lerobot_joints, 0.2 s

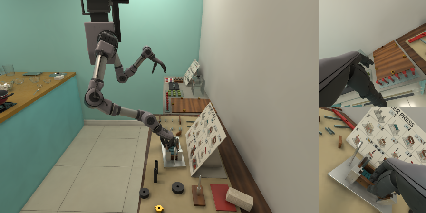R joints -26 36 96 22 -32 18, 339 -484 73, 0 -1 -100, 99 -11 1, 3, tips 15 37 124, 21 55 125, 5 55 126, -12 43 55, -28 40 51. L joints 7 3 131 3 -101 2, 450 280 335, 0 0 -100, -100 0 0, 96, tips 15 12 123, 26 -105 124, 5 -106 125, -16 -106 122, -40 -102 103. Torso joints 683. Base. Camera 89 -1442 788, 19 89 -41, 98 -21 0
{"right_j1.pos": -25.9, "right_j2.pos": 35.7, "right_j3.pos": 95.5, "right_j4.pos": 21.9, "right_j5.pos": -32.3, "right_j6.pos": 18.0, "right_grip.pos": 3, "right_thumb_x.pos": 14.6, "right_thumb_y.pos": 36.8, "right_thumb_z.pos": 124.4, "right_index_x.pos": 21.1, "right_index_y.pos": 55.3, "right_index_z.pos": 125.3, "right_middle_x.pos": 5.0, "right_middle_y.pos": 54.8, "right_middle_z.pos": 125.9, "right_ring_x.pos": -11.8, "right_ring_y.pos": 42.6, "right_ring_z.pos": 55.5, "right_little_x.pos": -27.8, "right_little_y.pos": 40.2, "right_little_z.pos": 50.6, "left_j1.pos": 7.5, "left_j2.pos": 3.2, "left_j3.pos": 130.7, "left_j4.pos": 2.8, "left_j5.pos": -101.2, "left_j6.pos": 2.1, "left_grip.pos": 100, "left_thumb_x.pos": 15.0, "left_thumb_y.pos": 12.0, "left_thumb_z.pos": 123.1, "left_index_x.pos": 25.9, "left_index_y.pos": -105.4, "left_index_z.pos": 124.4, "left_middle_x.pos": 5.0, "left_middle_y.pos": -106.2, "left_middle_z.pos": 125.3, "left_ring_x.pos": -16.1, "left_ring_y.pos": -106.4, "left_ring_z.pos": 121.7, "left_little_x.pos": -39.7, "left_little_y.pos": -102.0, "left_little_z.pos": 103.2, "t1.pos": 683.4, "forward.pos": 0.0, "left.pos": 0.0, "turn_left.pos": 0.0}

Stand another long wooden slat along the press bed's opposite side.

{"right_j1.pos": -24.2, "right_j2.pos": 33.3, "right_j3.pos": 92.2, "right_j4.pos": 22.3, "right_j5.pos": -31.0, "right_j6.pos": 14.7, "right_grip.pos": 0, "right_thumb_x.pos": 17.7, "right_thumb_y.pos": 59.7, "right_thumb_z.pos": 115.1, "right_index_x.pos": 20.2, "right_index_y.pos": 43.3, "right_index_z.pos": 120.3, "right_middle_x.pos": 5.0, "right_middle_y.pos": 43.1, "right_middle_z.pos": 120.0, "right_ring_x.pos": -11.6, "right_ring_y.pos": 42.6, "right_ring_z.pos": 55.4, "right_little_x.pos": -27.3, "right_little_y.pos": 39.4, "right_little_z.pos": 51.1, "left_j1.pos": 7.5, "left_j2.pos": 3.2, "left_j3.pos": 130.7, "left_j4.pos": 2.9, "left_j5.pos": -101.2, "left_j6.pos": 2.2, "left_grip.pos": 100, "left_thumb_x.pos": 15.0, "left_thumb_y.pos": 12.0, "left_thumb_z.pos": 123.1, "left_index_x.pos": 25.9, "left_index_y.pos": -105.4, "left_index_z.pos": 124.4, "left_middle_x.pos": 5.0, "left_middle_y.pos": -106.2, "left_middle_z.pos": 125.3, "left_ring_x.pos": -16.1, "left_ring_y.pos": -106.4, "left_ring_z.pos": 121.7, "left_little_x.pos": -39.7, "left_little_y.pos": -102.0, "left_little_z.pos": 103.2, "t1.pos": 683.4, "forward.pos": -0.1, "left.pos": 0.1, "turn_left.pos": 0.0}
